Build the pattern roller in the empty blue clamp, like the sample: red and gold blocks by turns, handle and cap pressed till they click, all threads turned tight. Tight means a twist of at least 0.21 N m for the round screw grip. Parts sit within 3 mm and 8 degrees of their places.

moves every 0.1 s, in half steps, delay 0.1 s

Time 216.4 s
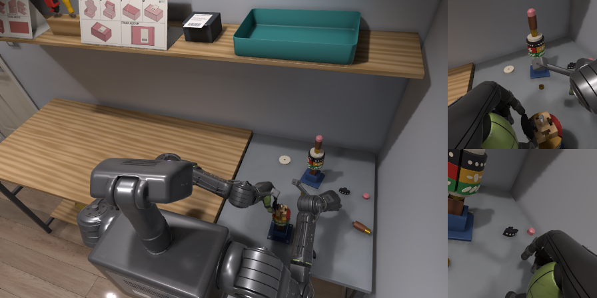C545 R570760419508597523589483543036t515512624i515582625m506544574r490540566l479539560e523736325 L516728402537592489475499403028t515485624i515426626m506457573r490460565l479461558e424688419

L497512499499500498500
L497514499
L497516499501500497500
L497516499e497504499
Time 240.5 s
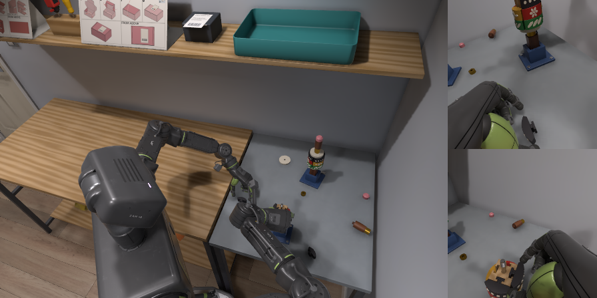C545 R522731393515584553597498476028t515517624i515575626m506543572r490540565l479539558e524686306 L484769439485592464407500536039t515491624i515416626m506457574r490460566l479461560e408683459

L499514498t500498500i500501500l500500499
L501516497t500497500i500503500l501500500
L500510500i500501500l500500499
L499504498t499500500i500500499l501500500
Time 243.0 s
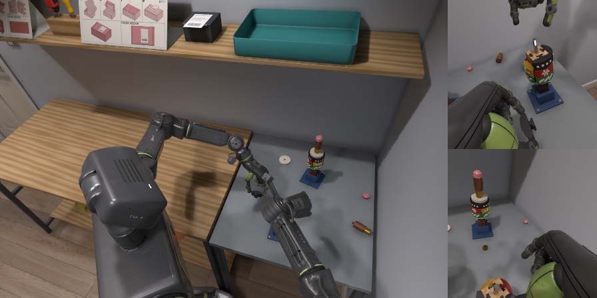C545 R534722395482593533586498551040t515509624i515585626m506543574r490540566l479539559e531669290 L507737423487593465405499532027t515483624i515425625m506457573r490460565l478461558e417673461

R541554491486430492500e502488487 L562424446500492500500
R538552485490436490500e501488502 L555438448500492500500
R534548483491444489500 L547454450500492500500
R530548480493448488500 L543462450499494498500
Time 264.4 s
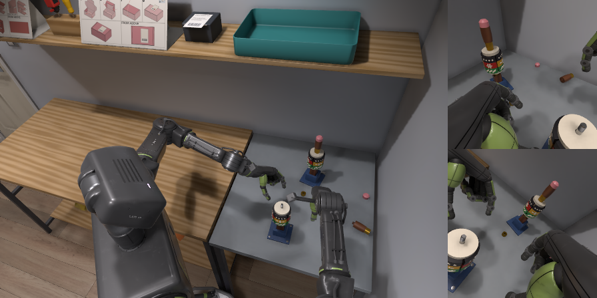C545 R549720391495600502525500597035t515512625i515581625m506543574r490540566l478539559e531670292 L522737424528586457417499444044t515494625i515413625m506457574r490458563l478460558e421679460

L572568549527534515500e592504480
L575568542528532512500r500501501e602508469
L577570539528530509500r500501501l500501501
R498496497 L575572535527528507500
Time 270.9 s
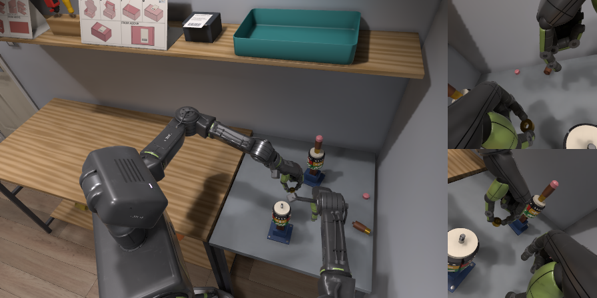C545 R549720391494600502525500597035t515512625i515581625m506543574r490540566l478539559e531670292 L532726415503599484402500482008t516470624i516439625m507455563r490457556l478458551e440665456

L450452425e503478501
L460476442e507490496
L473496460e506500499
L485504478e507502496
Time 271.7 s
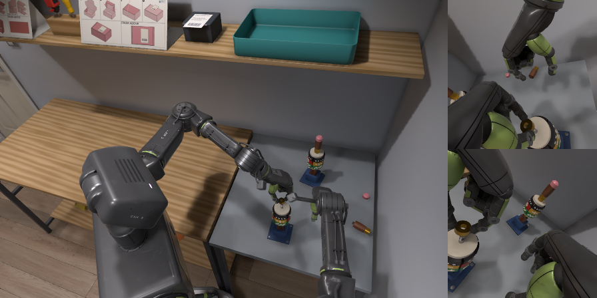C545 R549720391494600502525500597035t515512625i515581625m506543574r490540566l478539559e531670292 L522718400502599483402499482008t516470624i516439625m507455563r490457556l478458551e440662456

hold
L501498497
L501500497
hold
L499498498
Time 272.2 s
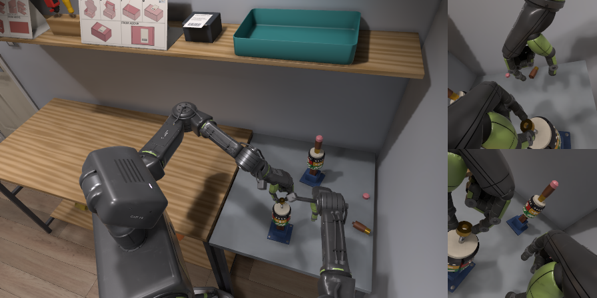C545 R549720391494600502525500597035t515512625i515581625m506543574r490540566l478539559e531670292 L523719400502599483402499482008t516470624i516439625m507455563r490457556l478458551e440662456

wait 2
L498510497
L500520496502500499500
L500518496
L500508496
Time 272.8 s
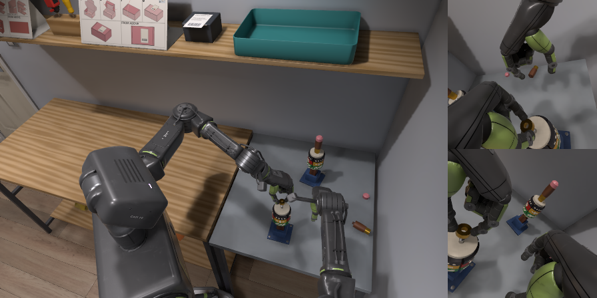C545 R549720391494600502525500597035t515512625i515581625m506543574r490540566l478539559e531670292 L523722400502599484402499482008t516470624i516439625m507455563r490457556l478458551e441664456

L499506498
L499510498
L499522498
L498530497
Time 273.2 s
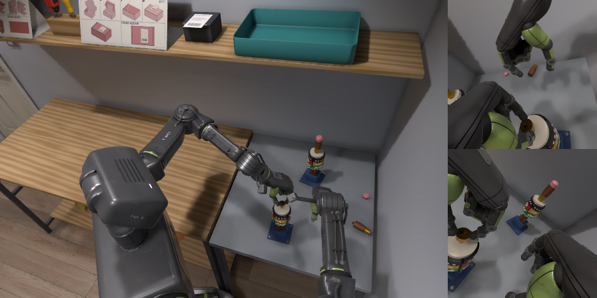C545 R549720391494600502525500597035t515512625i515581625m506543574r490540566l478539559e531670292 L523725400502599484402499482008t516470624i516439625m507455563r490457556l478458551e441666456

L498522497
hold
L499498498
hold
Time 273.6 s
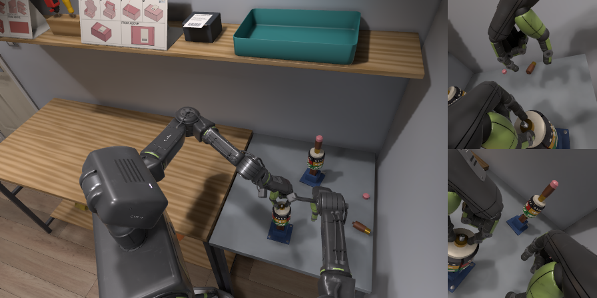C545 R549720391494600502525500597035t515512625i515581625m506543574r490540566l478539559e531670292 L523728400502599484402499482008t516470624i516439625m507455563r490457556l478458551e441667456

Lt500495499i501506499
Lt500498500i500502500
Lt500501500i500499500
L499496498499502498500t500503500i500497500
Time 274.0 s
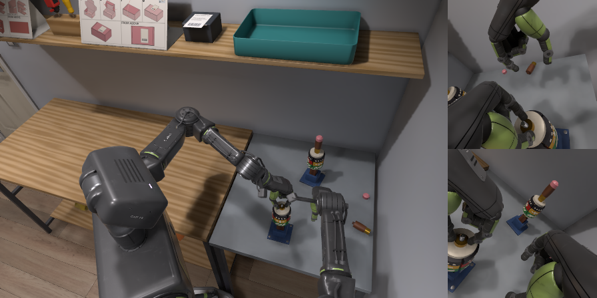C545 R549720391494600502525500597035t515512625i515581625m506543574r490540566l478539559e531670292 L523728400502599484402499482009t515471625i515438625m507455563r490457556l478458551e441667456

L498494501t500505500i500495500
L494490513500500500500t500505500i500494500m500500502r500501502l500501501
L488482528m500502507r500502506l501502505
L479466544500498500500i500497500m499501509r500501504
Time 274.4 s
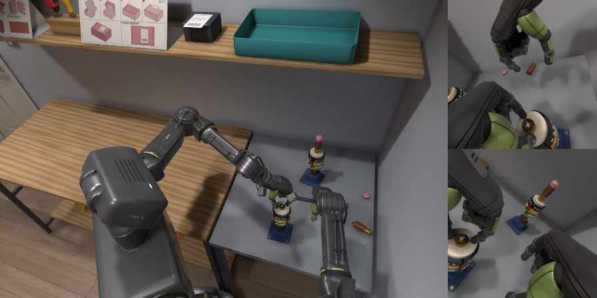C545 R549720391494600502525500597035t515512625i515581625m506543574r490540566l478539559e531670292 L522726403503599483402500483017t515476625i516432625m507456566r490459559l478460553e438666457

L472454553r500501503l500501503
L476458546m500500502r500500502l500500502e453476515
L483472531m500500502e471484510
Re499502503 L493486516m500500502r500500502l501500502e488490502
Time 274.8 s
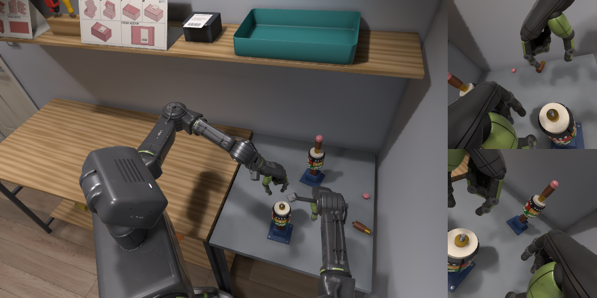C545 R549720391494600502525500597035t515512625i515581625m506543574r490540566l478539559e531670292 L517719412503598483402500482018t515477624i516430625m506457572r490459562l478461557e428662460

Lr500500502
Lr500500502l500500502
Lr500500502
Ll500500501 B500500501
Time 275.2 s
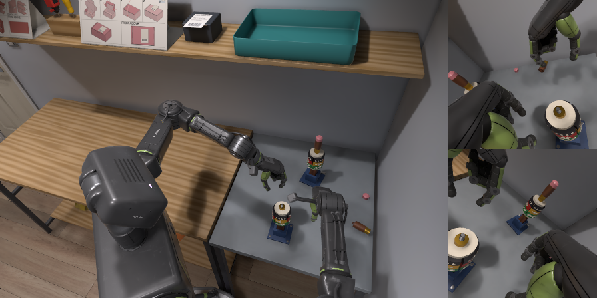C545 R549720391494600502525500597035t515512625i515581625m506543574r490540566l478539559e531670292 L517718414503598483402499482018t515477624i516430625m506457574r490459565l478461559e427661460

Lr500501501 B502498509
B505494523
B509490539
B512488553
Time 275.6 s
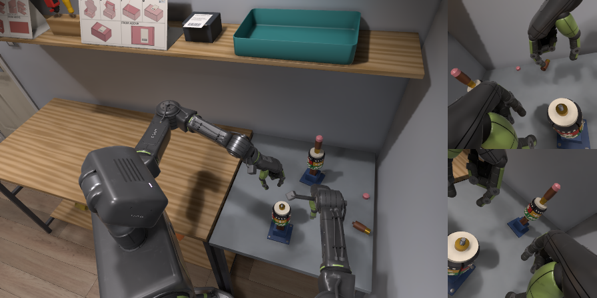C545 R547720397494600501518500598035t515512625i515581625m506543574r490540566l478539559e536670297 L514718418504598483403500476018t515477624i516430625m506457574r490460566l478461560e422661459

B514486563
B515484568
B515483569
B514485566
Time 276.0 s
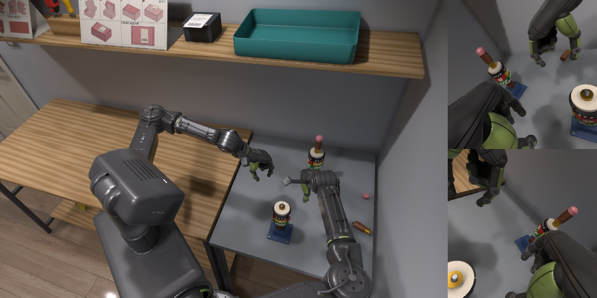C545 R541720415494600500501500600035t515512625i515581625m506543574r490540566l478539559e548670317 L505718430506598484409499459018t515477624i516430625m506457574r490460566l478461560e404661453

B513487559
B511489548
B507492534
B503496517
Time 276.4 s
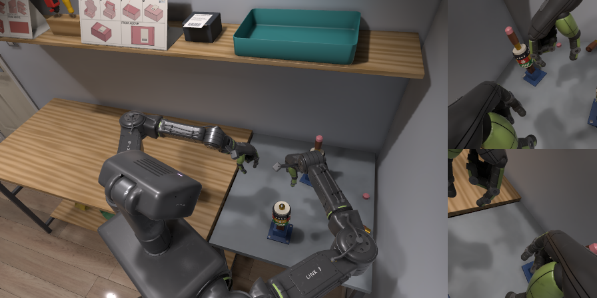C545 R532720431494600499485500599035t515512625i515581625m506543574r490540566l478539559e555670333 L494718439509598485417499445018t515477624i516430625m506457574r490460566l478461560e392661446

hold
hold
hold
hold
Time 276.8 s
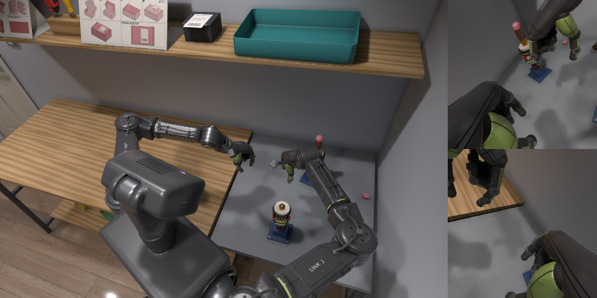C545 R531720432494600499483500599035t515512625i515581625m506543574r490540566l478539559e555670334 L492718440510598486418500443018t515477624i516430625m506457574r490460566l478461560e391661446

hold
hold
hold
hold
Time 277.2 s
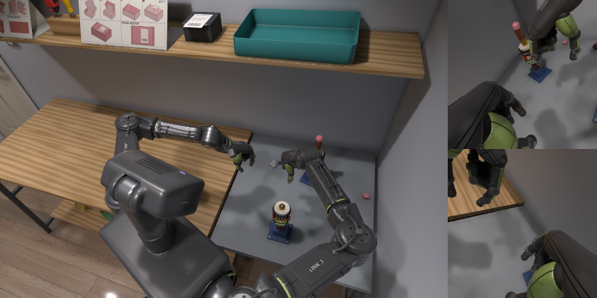C545 R531720432494600499483500599035t515512625i515581625m506543574r490540566l478539559e555670334 L493718440509598485418499443018t515477624i516430625m506457574r490460566l478461560e392661446

R516508491t500501500i500499500
R537520484501502497500t501507500i501493500m500500499r500500499
R559536471501514490500t500501500i500499500m500501500r500500501
R576548459501526478500i500501500
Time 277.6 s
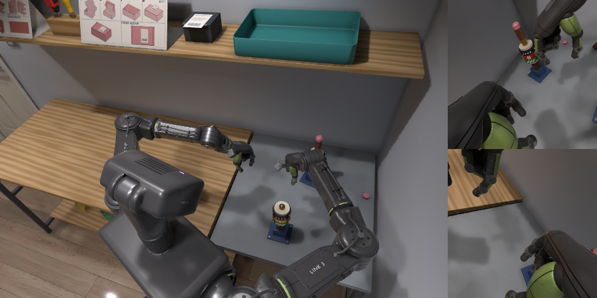C545 R539725429498600500487500599030t515516625i515577625m506543574r490540565l478539559e557672330 L492718440509598485418500443018t515477624i516430625m506457574r490460566l478461560e392661446

R585556451502538467500t500498500m500500501r500500501
R588558448499546459500
R588558448494550453500
R590558451490552450500
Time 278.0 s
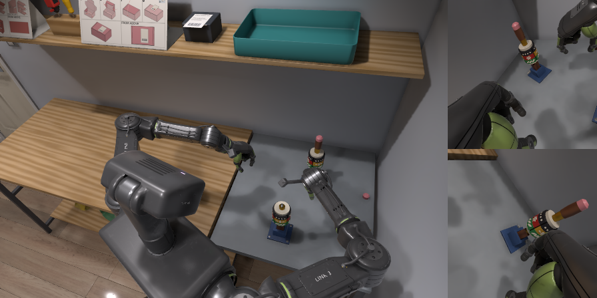C545 R559737418525597494519501598033t515514625i515580625m506544575r490540566l478539559e560674324 L492718440509599486418500443018t515477624i516430625m506457574r490460566l478461560e391661446

R591560457485552453500e479526533
R595560460482552457500e470526552
R598560462480548461500
R599562464481540467500
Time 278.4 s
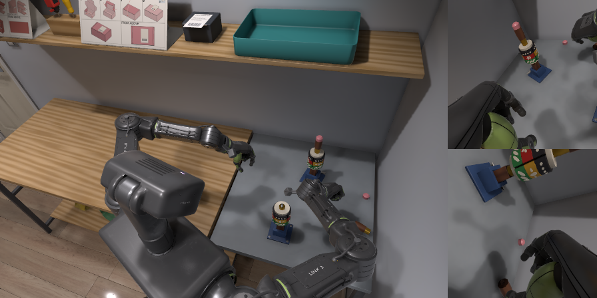C545 R580750409547583470554500584033t515514625i515580625m506544575r490540566l478539559e554680332 L492718440509598485418499443018t515477624i516430625m506457574r490460566l478461560e392662446

R593560465487524482500
R583556468
R563544473499500498500
R539532480
